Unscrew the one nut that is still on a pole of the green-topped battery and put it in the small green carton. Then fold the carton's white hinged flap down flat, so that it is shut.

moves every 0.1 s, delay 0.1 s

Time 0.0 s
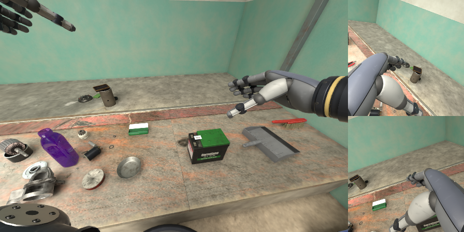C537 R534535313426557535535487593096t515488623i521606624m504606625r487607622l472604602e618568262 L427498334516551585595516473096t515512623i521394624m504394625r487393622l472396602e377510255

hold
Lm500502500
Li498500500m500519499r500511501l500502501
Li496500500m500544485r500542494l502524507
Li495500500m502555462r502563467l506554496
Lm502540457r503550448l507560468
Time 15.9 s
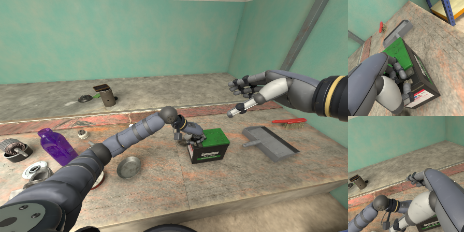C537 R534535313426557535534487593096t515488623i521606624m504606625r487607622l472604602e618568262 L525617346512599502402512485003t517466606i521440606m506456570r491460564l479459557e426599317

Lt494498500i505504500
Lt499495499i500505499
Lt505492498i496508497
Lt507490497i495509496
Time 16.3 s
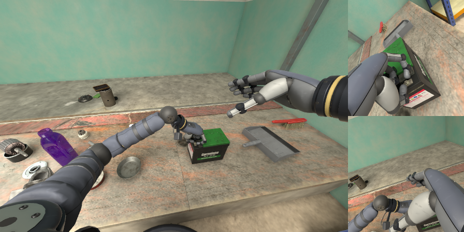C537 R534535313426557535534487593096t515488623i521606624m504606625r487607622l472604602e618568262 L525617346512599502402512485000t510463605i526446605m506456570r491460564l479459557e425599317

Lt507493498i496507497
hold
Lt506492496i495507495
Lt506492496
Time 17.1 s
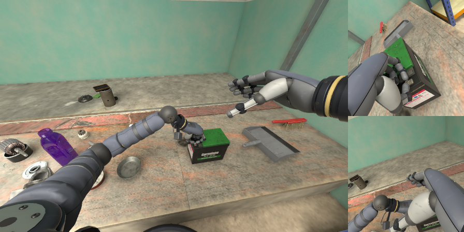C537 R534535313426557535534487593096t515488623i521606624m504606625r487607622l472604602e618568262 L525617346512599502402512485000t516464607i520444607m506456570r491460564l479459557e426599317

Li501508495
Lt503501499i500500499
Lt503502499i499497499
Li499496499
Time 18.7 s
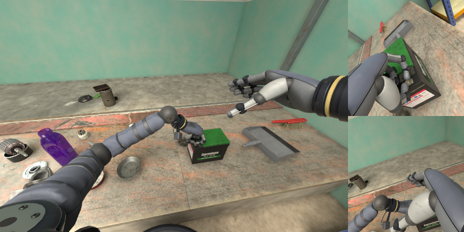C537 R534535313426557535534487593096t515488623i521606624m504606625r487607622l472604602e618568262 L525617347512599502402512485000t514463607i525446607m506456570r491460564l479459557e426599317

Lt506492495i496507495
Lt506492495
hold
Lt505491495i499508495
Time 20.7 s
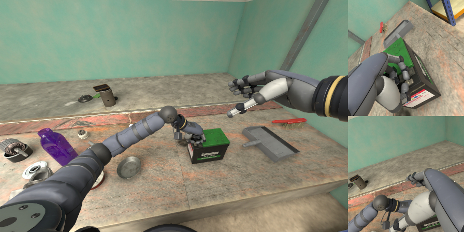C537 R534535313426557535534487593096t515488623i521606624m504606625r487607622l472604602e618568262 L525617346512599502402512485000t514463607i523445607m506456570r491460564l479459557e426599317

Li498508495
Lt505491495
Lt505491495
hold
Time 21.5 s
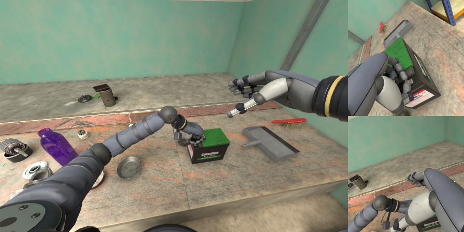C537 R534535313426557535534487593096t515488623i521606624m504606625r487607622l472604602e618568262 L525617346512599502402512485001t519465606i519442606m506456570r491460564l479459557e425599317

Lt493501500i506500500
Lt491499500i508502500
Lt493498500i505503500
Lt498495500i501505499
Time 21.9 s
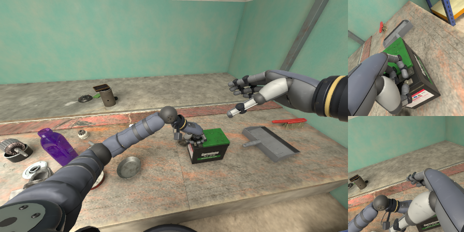C537 R534535313426557535534487593096t515488623i521606624m504606625r487607622l472604602e618568262 L525617346512599502402512485002t512466606i526442606m506456570r491460564l479459557e425599317

Lt504492498i497508497
Lt506490497i495509496
Lt507493498
hold
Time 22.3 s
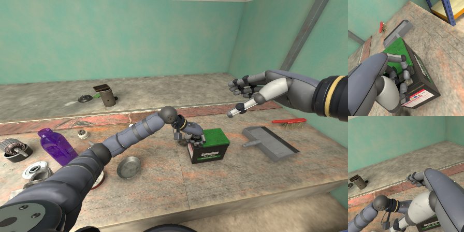C537 R534535313426557535534487593096t515488623i521606624m504606625r487607622l472604602e618568262 L525617346512599502402512485000t512462606i525446606m506456570r491460564l479459557e425599317

Lt506493497
Lt506493496
Li497508495
Lt505492495
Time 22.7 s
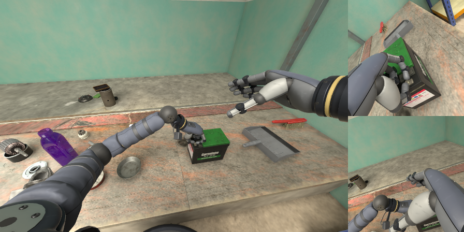C537 R534535313426557535534487593096t515488623i521606624m504606625r487607622l472604602e618568262 L525617347512599502402512485000t515463607i524445607m506456570r491460564l479459557e426599317

Lt505492495i496508495
Li497508495
Lt505491495
Lt502500499i500500499
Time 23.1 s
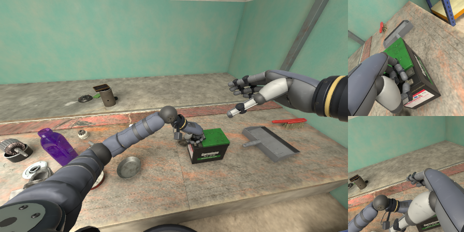C537 R534535313426557535534487593096t515488623i521606624m504606625r487607622l472604602e618568262 L525617346512599502402512485000t517464607i519444607m506456570r491460564l479459557e426599317

Lt503502499i500497499
Lt502502499i500496499
Lt499502500i501496500
Lt494501500i504499500
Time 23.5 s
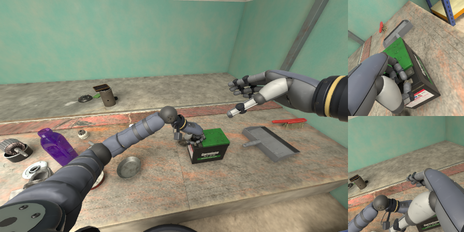C537 R534535313426557535534487593096t515488623i521606624m504606625r487607622l472604602e618568262 L525617346512599502402512485002t520465606i519442606m506456570r491460564l479459557e426599317

Lt491499500i507502500
Lt491498500i507503500
Lt496497500i503504499
Lt502494499i498506498
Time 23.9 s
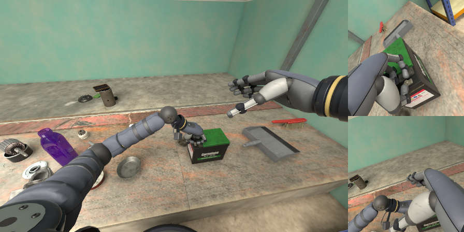C537 R534535313426557535534487593096t515488623i521606624m504606625r487607622l472604602e618568262 L525617346512599502402512485001t510465606i526443606m506456570r491460564l479459557e425599317

Lt506491498i495509497
Lt507492498i496508497
hold
Lt506493497
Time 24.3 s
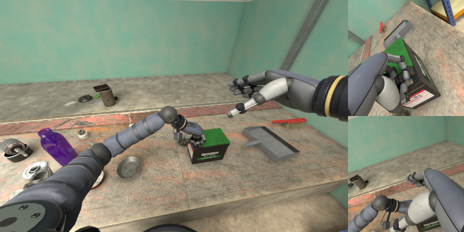C537 R534535313426557535534487593096t515488623i521606624m504606625r487607622l472604602e618568262 L525617346512599502402512485000t513462607i525446607m506456570r491460564l479459557e426599317

Lt506493496i496507495
hold
Lt506492495
Li497508495
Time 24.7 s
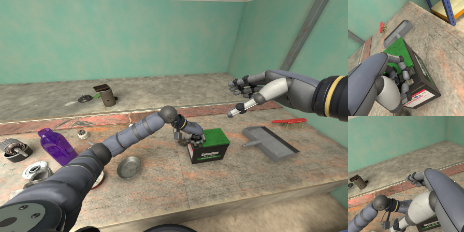C537 R534535313426557535534487593096t515488623i521606624m504606625r487607622l472604602e618568262 L525617347512599502402512485000t515463607i523445607m506456570r491460564l479459557e426599317

Lt506491495
Li499508495
Lt502500499i500501499
Lt502501499i500498499
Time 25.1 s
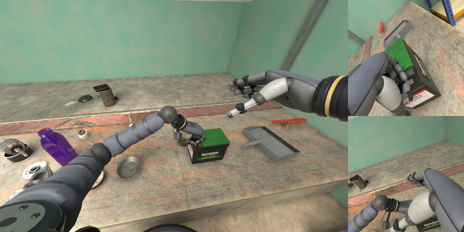C537 R534535313426557535534487593096t515488623i521606624m504606625r487607622l472604602e618568262 L525617347512599502402512485000t518464607i519444607m506456570r491460564l479459557e426599317

Lt502502499i500496499
Lt500502499
Lt496501500i503498500
Lt492500500i506501500
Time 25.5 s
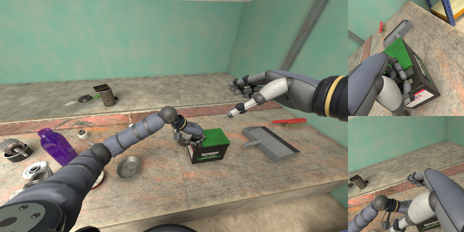C537 R534535313426557535534487593096t515488623i521606624m504606625r487607622l472604602e618568262 L525617346512599502402512485003t519466605i519441606m506456570r491460564l479459557e425599317

Lt491499501i508503500
Lt494498500
Lt499495500i500505499
Lt505491498i496508497
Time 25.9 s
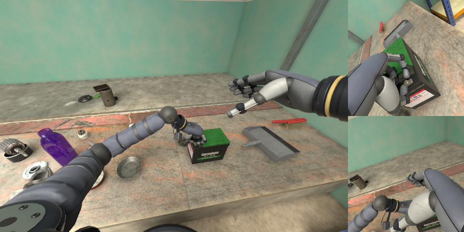C537 R534535313426557535534487593096t515488623i521606624m504606625r487607622l472604602e618568262 L525617346512599502402512485000t510465606i527443606m506456570r491460564l479459557e425599317

Lt507490497i495509496
Lt507494498
Lt506494497
hold
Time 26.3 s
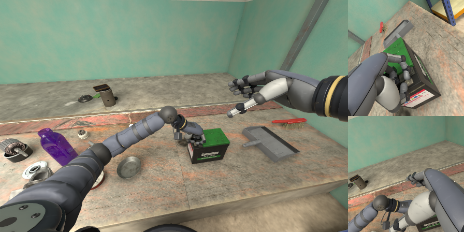C537 R534535313426557535534487593096t515488623i521606624m504606625r487607622l472604602e618568262 L525617347512599502402512485000t513462606i526446607m506456570r491460564l479459557e426599317

Lt506493496
Li495507495
Lt506493496
Lt506492495
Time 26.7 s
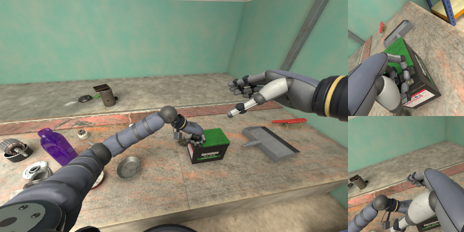C537 R534535313426557535534487593096t515488623i521606624m504606625r487607622l472604602e618568262 L525617346512599502402512485000t515463607i522445607m506456570r491460564l479459557e426599317

Li500508495
hold
Lt502501499i499499499
Lt503502499i499496499
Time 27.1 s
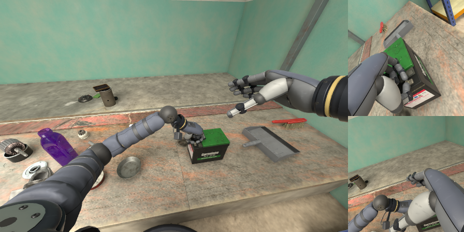C537 R534535313426557535534487593096t515488623i521606624m504606625r487607622l472604602e618568262 L525617346512599502402512485000t517464606i520444607m506456570r491460564l479459557e426599317

Lt502503499
Lt498502500i502497500
Lt493500500i505500500
Lt491499501i508502500
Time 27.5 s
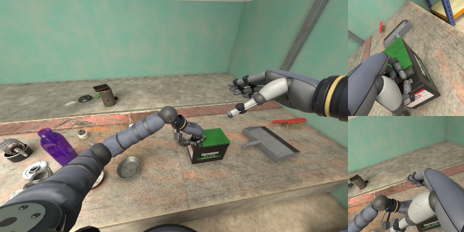C537 R534535313426557535534487593096t515488623i521606624m504606625r487607622l472604602e618568262 L525617346512599502402512485004t518467605i520441606m506456570r491460564l479459557e425599317

Lt492498500i506503500
Lt497496500i502505499
Lt503493498i497507498
Lt506490497i495509496
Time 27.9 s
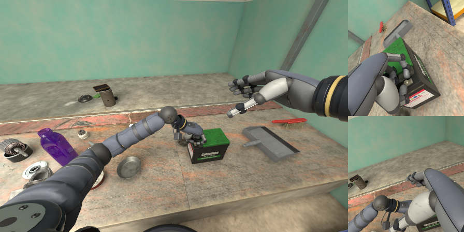C537 R534535313426557535534487593096t515488623i521606624m504606625r487607622l472604602e618568262 L525617346512599502402512485000t510463606i526445606m506456570r491460564l479459557e425599317

Lt507493498i496507497
hold
Lt506493497
Lt506493496
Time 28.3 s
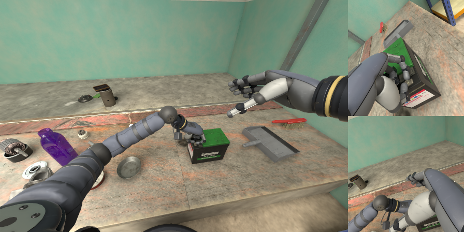C537 R534535313426557535534487593096t515488623i521606624m504606625r487607622l472604602e618568262 L525617347512599502402512485000t513462606i525446607m506456570r491460564l479459557e426599317

Li496507495
Lt506493496
hold
Lt505491495
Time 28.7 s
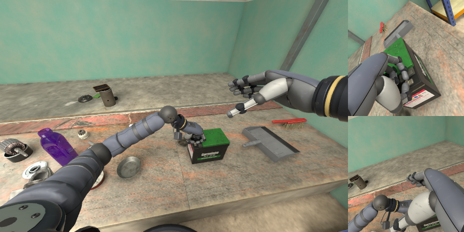C537 R534535313426557535534487593096t515488623i521606624m504606625r487607622l472604602e618568262 L525617346512599502402512485000t516464607i521444607m506456570r491460564l479459557e426599317

Lt505491495
Lt503500499i499500499
Lt503502499i498498499
Lt502503499i498496499
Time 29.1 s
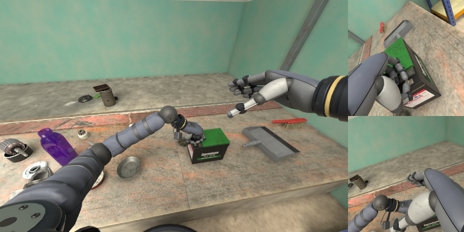C537 R534535313426557535534487593096t515488623i521606624m504606625r487607622l472604602e618568262 L525617347512599502402512485000t518464606i520444607m506456570r491460564l479459557e426599317

Lt499502500i500496500
Lt495501500i504498500
Lt492499500i507501500
Lt492498500i508503500
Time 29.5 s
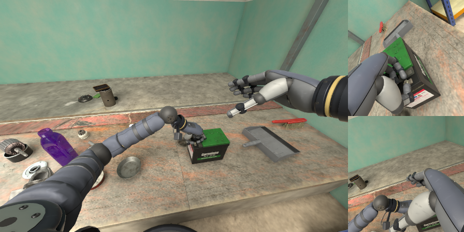C537 R534535313426557535534487593096t515488623i521606624m504606625r487607622l472604602e618568262 L525617346512599502402512485003t516466606i521440606m506456570r491460564l479459557e425599317

Lt495497500i504504499
Lt501494499i499506498
Lt505491498i495509497
Lt506491497i495509497
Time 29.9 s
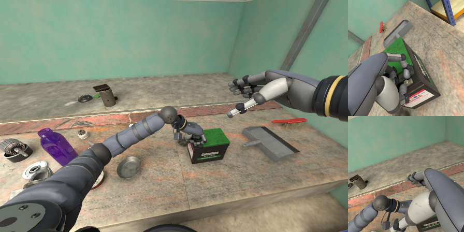C537 R534535313426557535534487593096t515488623i521606624m504606625r487607622l472604602e618568262 L525617346512599502402512485000t510463605i526445605m506456570r491460564l479459557e425599317

Lt506494498i496507497
Lt506494497
Lt506493496
Lt506493496
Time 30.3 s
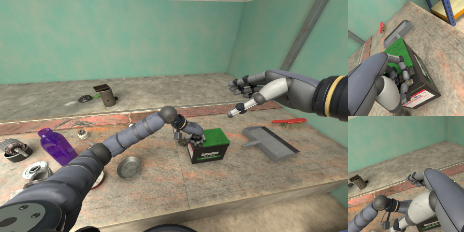C537 R534535313426557535534487593096t515488623i521606624m504606625r487607622l472604602e618568262 L525617346512599502402512485000t513463607i524445607m506456570r491460564l479459557e426599317

hold
Lt505492496i497508495
Lt505491496
Lt506491495
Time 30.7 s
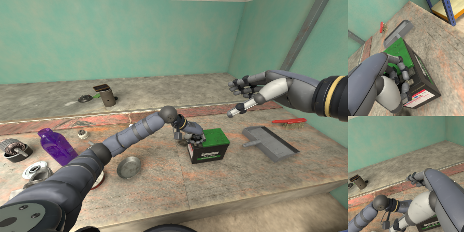C537 R534535313426557535534487593096t515488623i521606624m504606625r487607622l472604602e618568262 L525617346512599502402512485000t516464607i520444607m506456570r491460564l479459557e426599317

Li501508495
Lt502501499i500499499
Lt502502499i500496499
Lt501503499
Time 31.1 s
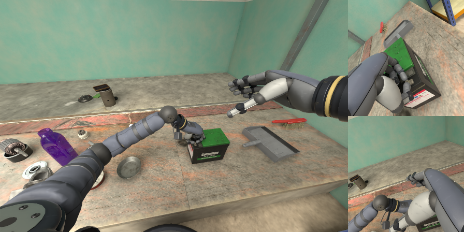C537 R534535313426557535534487593096t515488623i521606624m504606625r487607622l472604602e618568262 L525617347512599502402512485000t518464606i519444607m506456570r491460564l479459557e426599317

Lt497502500i502497500
Lt493500500i506500500
Lt491499501i508502500
Lt493498500i506503500
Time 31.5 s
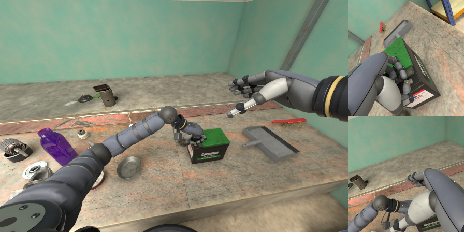C537 R534535313426557535534487593096t515488623i521606624m504606625r487607622l472604602e618568262 L525617346512599502402512485003t514466606i523441606m506456570r491460564l479459557e425599317

Lt498496500i501505499
Lt504492498i497508497
Lt507490497i495509496
Lt507493498
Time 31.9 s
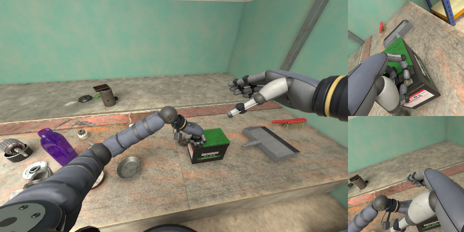C537 R534535313426557535534487593096t515488623i521606624m504606625r487607622l472604602e618568262 L525617346512599502402512485000t512462605i526447605m506456570r491460564l479459557e425599317

hold
Lt506494497i496507496
hold
Lt506493496
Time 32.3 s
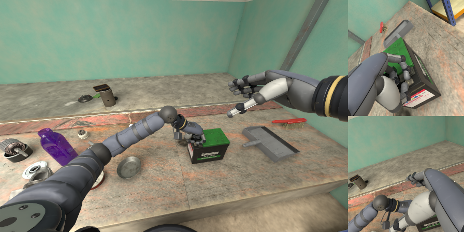C537 R534535313426557535534487593096t515488623i521606624m504606625r487607622l472604602e618568262 L525617347512599502402512485000t514462606i525446607m506456570r491460564l479459557e426599317

Li496507495
Lt506492496
hold
Lt505491495i498508495
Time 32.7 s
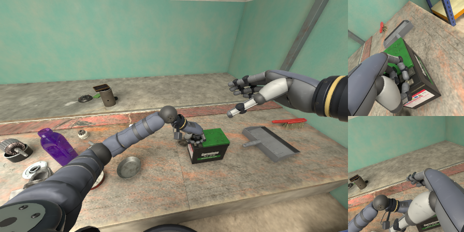C537 R534535313426557535534487593096t515488623i521606624m504606625r487607622l472604602e618568262 L525617346512599502402512485000t516463606i522445607m506456570r491460564l479459557e426599317

Lt503501499i497500499
Lt503502499i498497499
Lt502503499i499496499
Lt499502500i501496500
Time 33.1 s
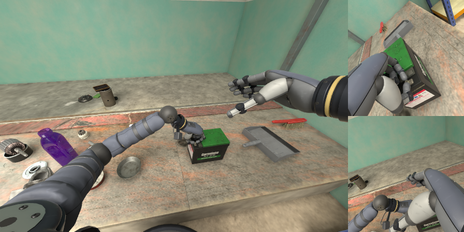C537 R534535313426557535534487593096t515488623i521606624m504606625r487607622l472604602e618568262 L525617346512599502402512485000t519465606i519444606m506456570r491460564l479459557e426599317

Lt495501500i505499500
Lt492499500i508502500
Lt491498500i507503500
Lt496497500i503504499
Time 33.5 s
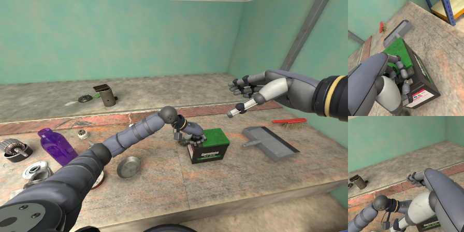C537 R534535313426557535534487593096t515488623i521606624m504606625r487607622l472604602e618568262 L525617346512599502402512485003t515466605i524441606m506456570r491460564l479459557e425599317

Lt502494499i498507498
Lt506491498i495509497
Lt507492498i495508497
hold
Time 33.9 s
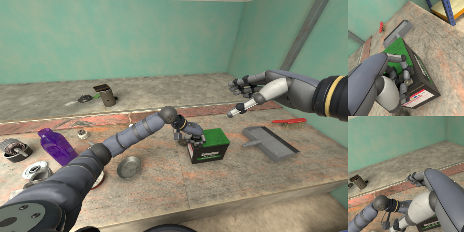C537 R534535313426557535534487593096t515488623i521606624m504606625r487607622l472604602e618568262 L525617346512599502402512485000t512462606i525446606m506456570r491460564l479459557e426599317

hold
Lt505493497i497507495
Lt506493496
hold
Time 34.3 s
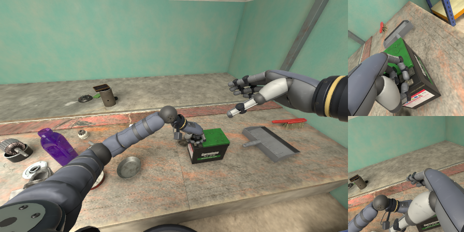C537 R534535313426557535534487593096t515488623i521606624m504606625r487607622l472604602e618568262 L525617346512599502402512485000t515463607i522444608m506456570r491460564l479459557e426599317

Lt505492495
Lt505491495
hold
Lt502500500i498501499
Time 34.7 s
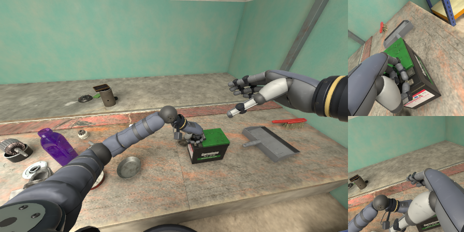C537 R534535313426557535534487593096t515488623i521606624m504606625r487607622l472604602e618568262 L525617347512599502402512485000t517463606i521444607m506456570r491460564l479459557e426599317

Lt502502500i498498499
Lt503503499i499496499
Lt501502499
Lt496501500i503498500
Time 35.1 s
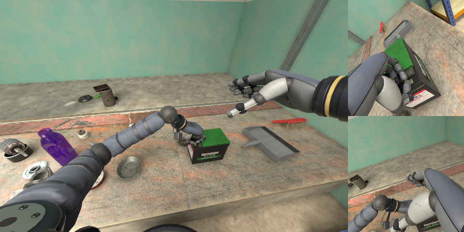C537 R534535313426557535534487593096t515488623i521606624m504606625r487607622l472604602e618568262 L525617346512599502402512485002t519466606i519442606m506456570r491460564l479459557e425599317

Lt492500500i506501500
Lt491499501i508503500
Lt494498500i505503500
Lt500495499i500505498
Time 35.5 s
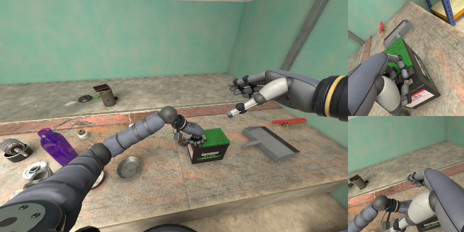C537 R534535313426557535534487593096t515488623i521606624m504606625r487607622l472604602e618568262 L525617346512599502402512485002t512466606i525442606m506456570r491460564l479459557e425599317

Lt505491498i496508497
Lt507490497i495509496
Lt506493498i496507497
hold
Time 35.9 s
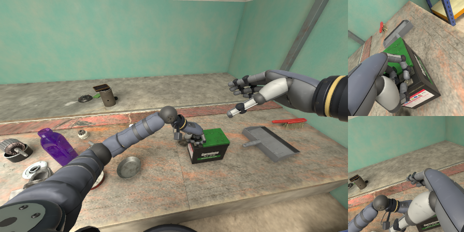C537 R534535313426557535534487593096t515488623i521606624m504606625r487607622l472604602e618568262 L525617346512599502402512485000t512461606i525446606m506456570r491460564l479459557e425599317

Lt506494497
hold
Lt506493496i496507495
hold
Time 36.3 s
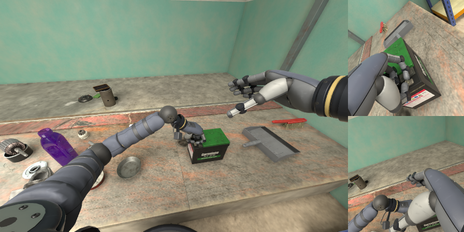C537 R534535313426557535534487593096t515488623i521606624m504606625r487607622l472604602e618568262 L525617347512599502402512485000t515462606i524445607m506456570r491460564l479459557e426599317

Lt506492496
hold
hold
Lt502493496i501507496
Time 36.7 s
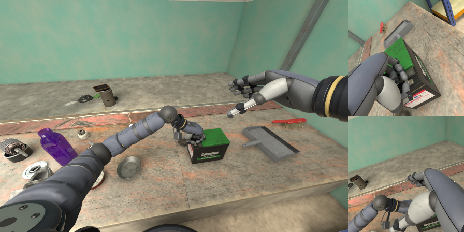C537 R534535313426557535534487593096t515488623i521606624m504606625r487607622l472604602e618568262 L525617347512599502402512485000t517463606i519444607m506456570r491460564l479459557e426599317

Lt502499498i500501498
Lt502502499i499496499
Lt502503500
hold
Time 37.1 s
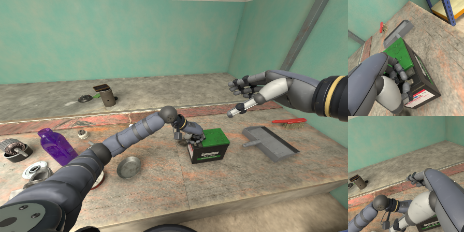C537 R534535313426557535534487593096t515488623i521606624m504606625r487607622l472604602e618568262 L524617346512599502402512485001t519465605i519442606m506456570r491460564l479459557e425599317

Lt499501500i500499500
Li501499500
Lt501500500i500500501
Lt500501501i499499501m500500501
Lt499501501i499499502m500501504r500500502l500501502
Lm500500502
Lt499496500i500504501m500500503l500501502
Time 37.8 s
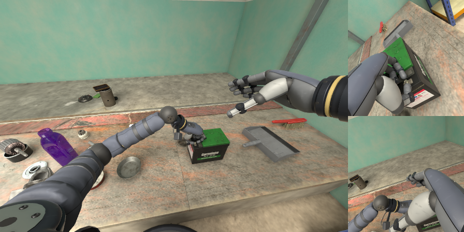C537 R534535313426557535534487593096t515488623i521606624m504606625r487607622l472604602e618568262 L525617346512599502402512485004t518467606i518439608m506457573r491460565l479460559e425599317

L500499500t499497499i500502499m500500501
L500498500t500495498i501504498m500500498r499500498l500500498
Lt501494497i501505497r499500497
Li501504498m500500497r500500497l501500497
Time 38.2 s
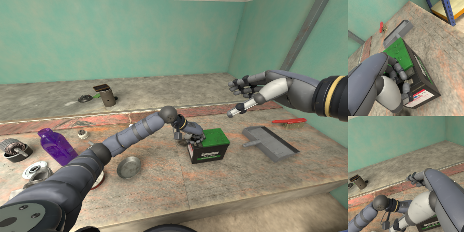C537 R534535313426557535534487593096t515488623i521606624m504606625r487607622l472604602e618568262 L524617346512599502402512485000t518464606i519443606m507456572r490460564l479460558e425599317

Lt500497498i500501499m500500497r500500497l501500498
Lt500497498m500500497r500500497l500500498
Lt500496498i500502499m500500497l500500498
Li500502500r500499498l500499498
hold
Lr500498499
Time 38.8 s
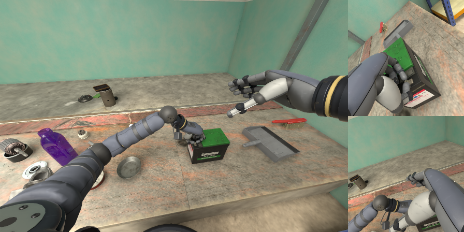C537 R534535313426557535534487593096t515488623i521606624m504606625r487607622l472604602e618568262 L525617346512599502402512485000t518464606i519443607m507456567r490460560l479460554e425599317

Lt501494497i501505497m500500501r500500501l500500501
Lt500501499i500497499m500500502r500501502l500501502
Lt500503500i501495500m500500503r500501503l500501503
Lt497503500i503496501m500500503r500501503
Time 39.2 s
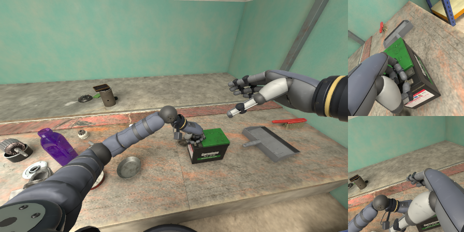C537 R534535313426557535534487593096t515488623i521606624m504606625r487607622l472604602e618568262 L524617346512599502402512485000t518464606i519443606m507456569r490460561l478460555e425599317

Lt494501500i506499501m500500503r500500503l501500502
Lt491499500i507502500
Lt493498500i506503500m500500502r500500502l500500501
Lt498496500i502505499l500500501
